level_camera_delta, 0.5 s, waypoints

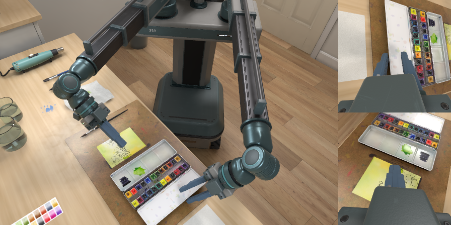R -147 683 448, 63 67 -39, -52 -1 -86, 0. L 57 702 288, -66 75 -1, -55 -48 68, 26. Camera 735, 0 76 64, 100 -1 0

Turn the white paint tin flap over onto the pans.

R500500500500500500500 L500475505489489516497
